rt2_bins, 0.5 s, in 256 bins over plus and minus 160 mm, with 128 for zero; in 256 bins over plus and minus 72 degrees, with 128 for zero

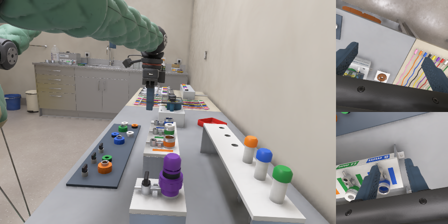R 742 -107 174, 0 -1 -100, 13 99 -1, 43. L 557 416 369, 0 0 -100, 0 100 0, 110. Base. Camera 701 -782 335, 15 95 -26, 99 -13 7

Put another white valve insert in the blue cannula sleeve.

0 93 209 104 128 128 128 154 128 128 128 128 128 128 0 128 128 128
